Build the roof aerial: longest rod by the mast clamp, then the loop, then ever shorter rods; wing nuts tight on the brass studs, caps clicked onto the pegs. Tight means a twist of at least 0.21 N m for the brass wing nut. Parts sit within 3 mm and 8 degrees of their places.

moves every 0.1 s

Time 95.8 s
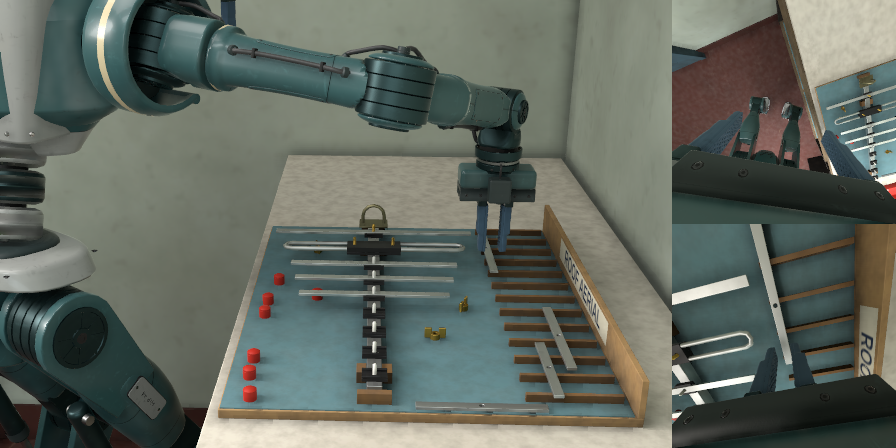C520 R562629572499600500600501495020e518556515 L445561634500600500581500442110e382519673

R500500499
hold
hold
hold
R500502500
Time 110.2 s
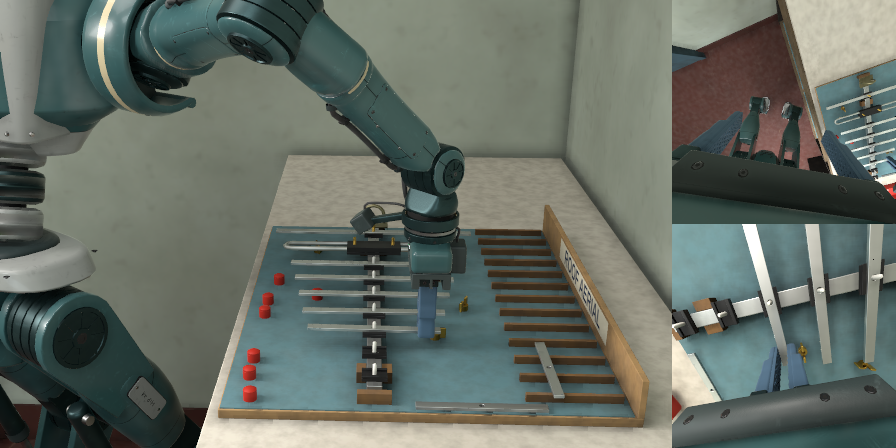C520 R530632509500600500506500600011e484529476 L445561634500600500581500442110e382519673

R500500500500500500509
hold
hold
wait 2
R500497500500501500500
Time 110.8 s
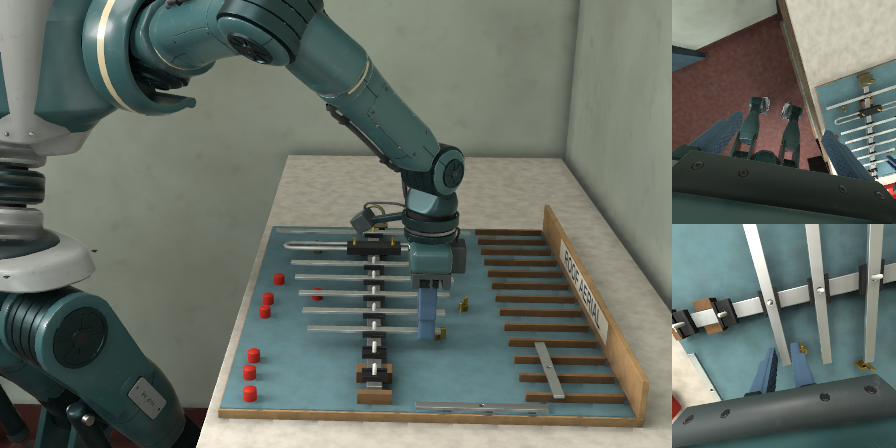C520 R530632509500600500506500600020e484529476 L445561634500600500581500442110e382519673

R500495499500503500500
R500493497500509500500
R501493494500516500500
R501494490500524500500e492498496
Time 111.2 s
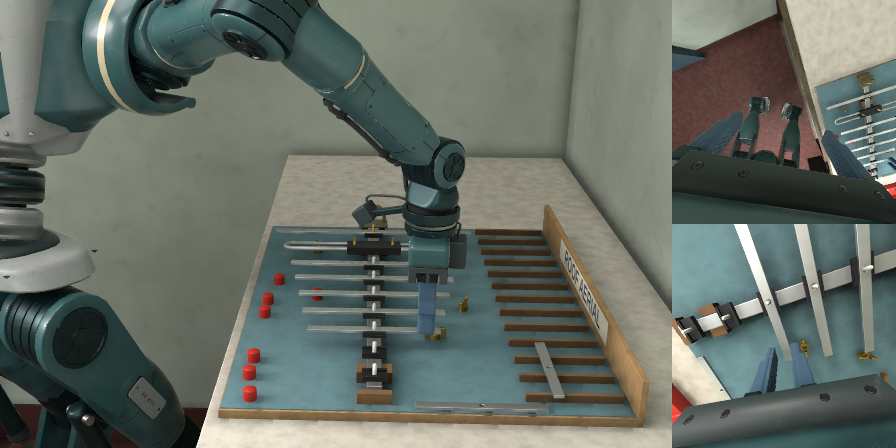C520 R530630508500600500515500599020e483527475 L445561634500600500581500442110e382519673

R501496487500531500500e492498496
R500498486500536500500e493497497
R500500485500538500500e496497499
R500501485500539500500e496497499
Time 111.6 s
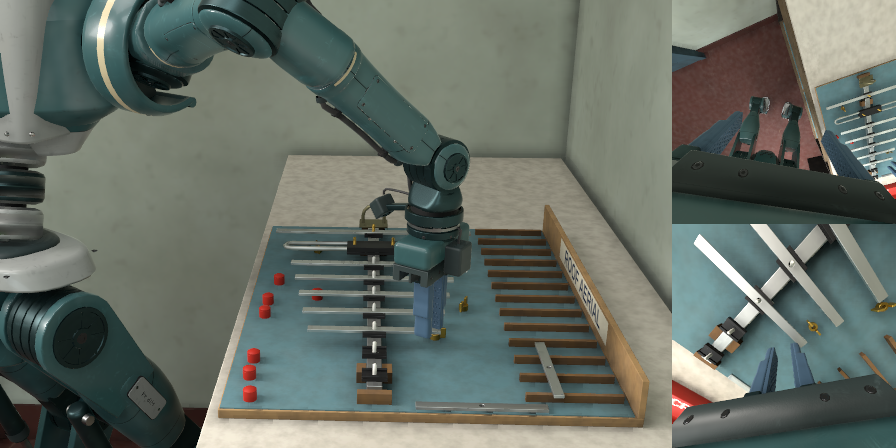C520 R530629502500600500562500578020e480526474 L445561634500600500581500442110e382519673

R501500485500539500500e496497499
R501500485500539500500e498497500
R501500486500538500500e498497500
R501500485499538500500e498497500
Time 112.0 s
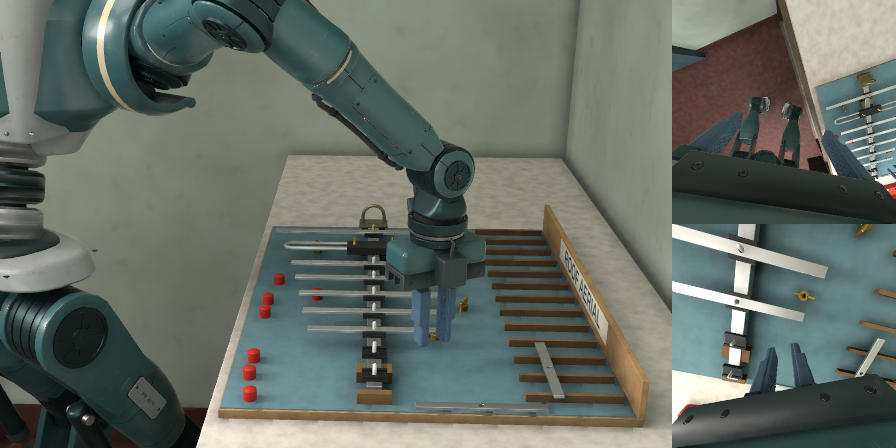C520 R530629496500600500594500533020e479525474 L445561634500600500581500442110e382519673

R500500486499539500500
R500500485500539500500
R501500485500538500500
R501500485500538500500
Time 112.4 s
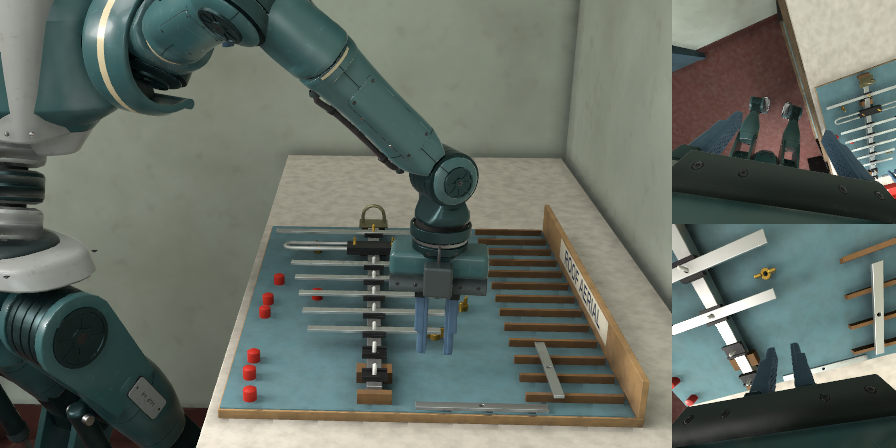C520 R531629490500600500598500478020e478523474 L445561634500600500581500442110e382519673

R500500485500539500500
R500500485500539500500e499498500
R501500485499538500500e500499500
R501501485499538500500
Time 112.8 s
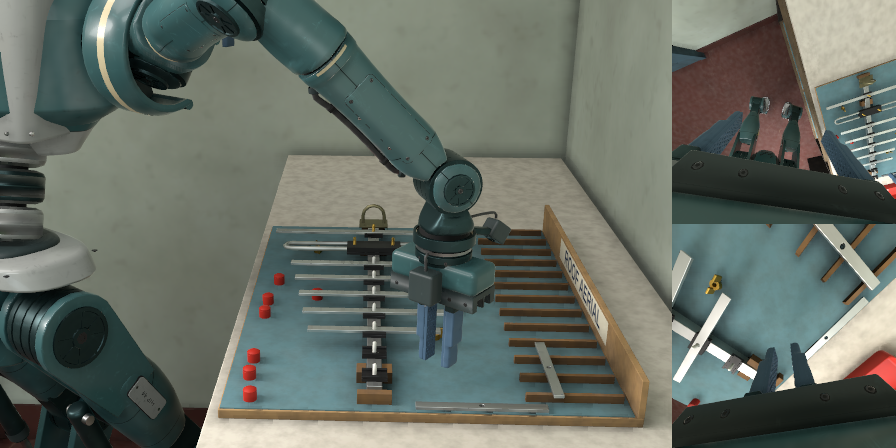C520 R531629484500600500571500430020e478522475 L445561634500600500581500442110e382519673

R500502484500539500500
R500502483500539500500
R501502483500537500500
R501503485499533500500
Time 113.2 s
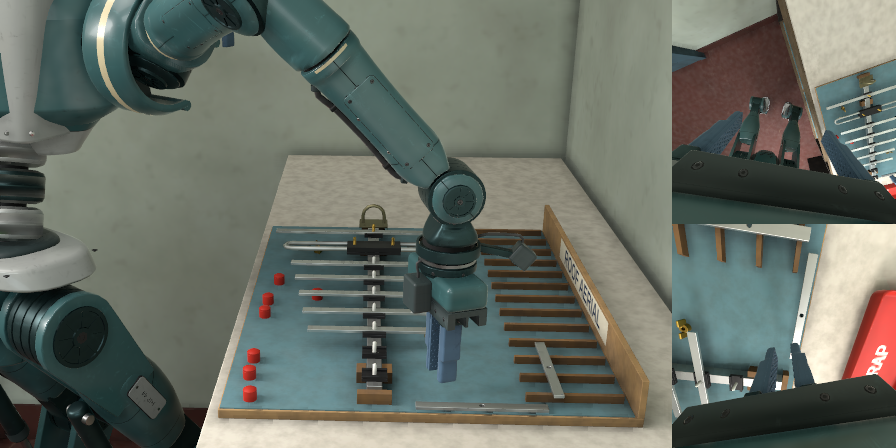C520 R531629477500600500523500403020e479521476 L445561634500600500581500442110e382519673

R501503488499527500500
R500503492500518500500
R500502495500510500500
R500501498500504500500e500503499
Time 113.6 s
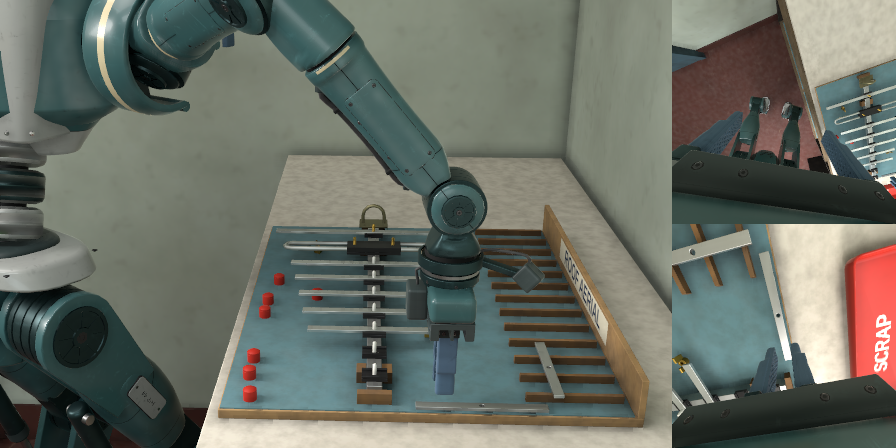C520 R531631473500600500496500400020e481521477 L445561634500600500581500442110e382519673

Re499502499
R500500500
hold
hold
R500502500
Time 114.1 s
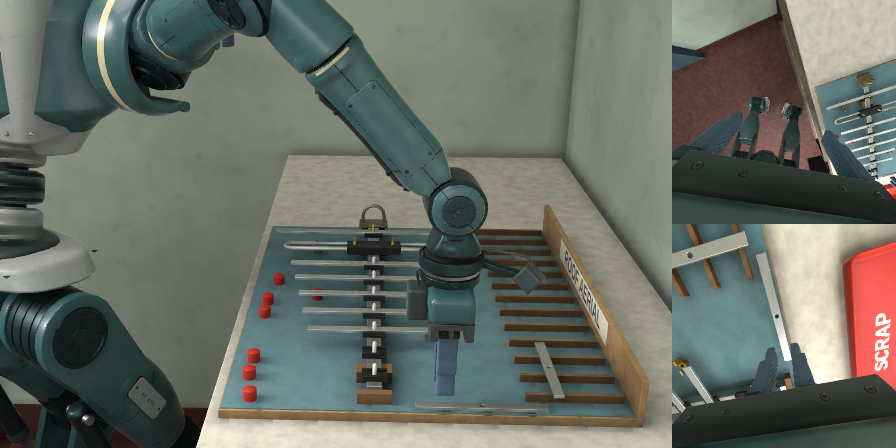C520 R531631473500600500494500400020e481521476 L445561634500600500581500442110e382519673

R501505500
R501509500
R502512500
R502513500
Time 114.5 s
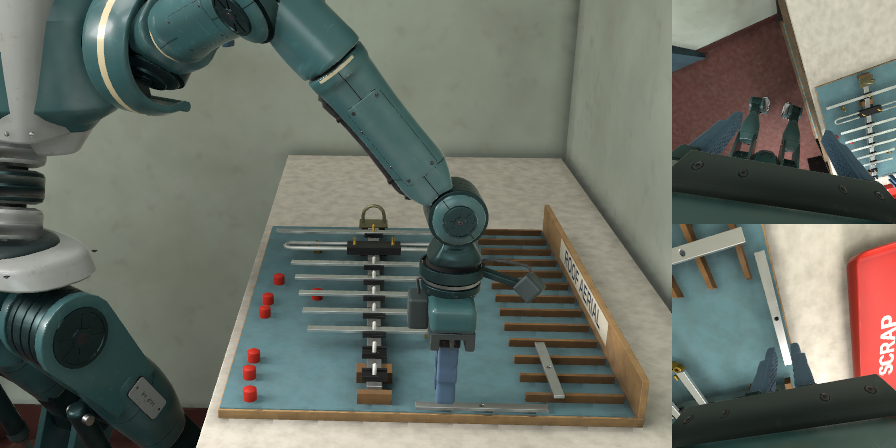C520 R532634473500600500494500400020e482523477 L445561634500600500581500442110e382519673

R501512500
R500509500
R500506500
hold
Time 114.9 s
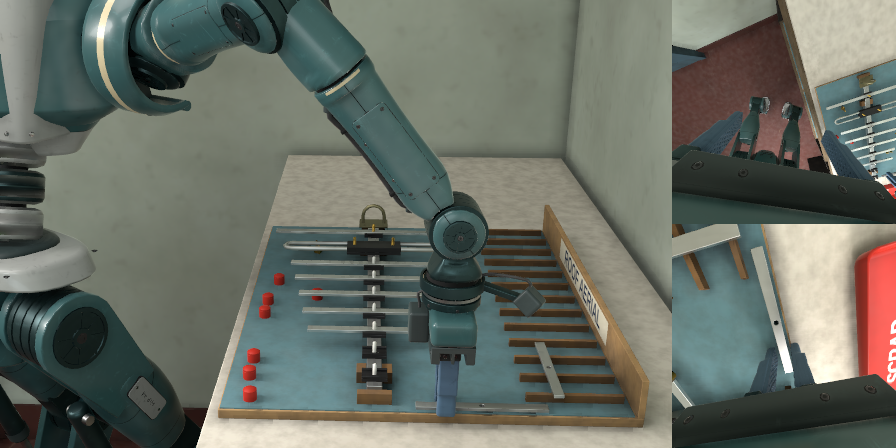C520 R532637473500600500494500400020e484525477 L445561634500600500581500442110e382519673

hold
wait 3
R500502500
R500500500500500500480
hold
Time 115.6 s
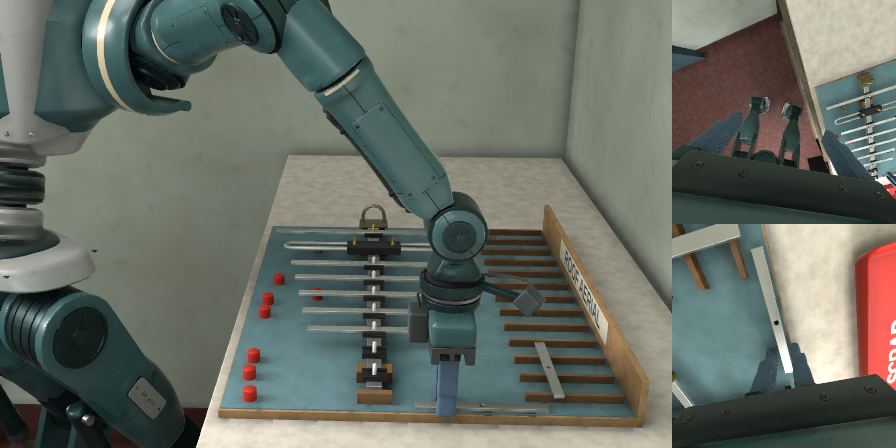C520 R532637473500600501494501400015e484525477 L445561634500600500581500442110e382520673

hold
R500500500
hold
hold
R500497500
